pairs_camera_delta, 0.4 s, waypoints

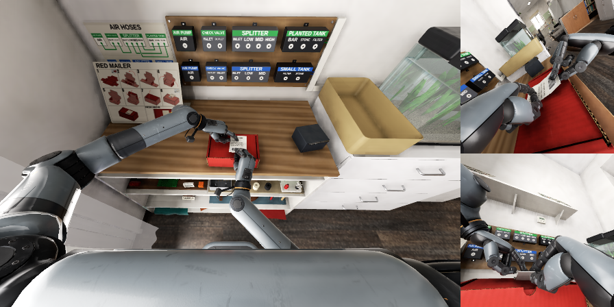R 33 -9 650, -20 -59 78, 46 -76 -45, 0, tips 16 38 123, 24 48 124, 6 45 64, -14 42 57. L -36 -55 712, 18 53 83, -96 28 2, 0, tips 35 -78 95, 30 -113 119, 6 -40 65, -13 -38 60. Base. Head 0 55. Camera 1424, 0 -57 -82

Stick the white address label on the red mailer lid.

R: position x=+0 y=+0 z=+0 thumb thumb_x=+3 thumb_y=+6 thumb_z=-2 index index_x=+0 index_y=-2 index_z=-1 middle middle_x=+0 middle_y=+0 middle_z=+1 ring ring_x=+0 ring_y=+0 ring_z=+1 | L: position x=-5 y=+12 z=+14 rotation rx=-0.2 ry=-0.3 rz=+0.2 thumb thumb_x=+0 thumb_y=+0 thumb_z=+0 index index_x=-1 index_y=+4 index_z=+3 middle middle_x=+0 middle_y=+0 middle_z=+0 ring ring_x=+0 ring_y=+0 ring_z=+0 | base forward=+0 left=+0 turn_left=+0.0
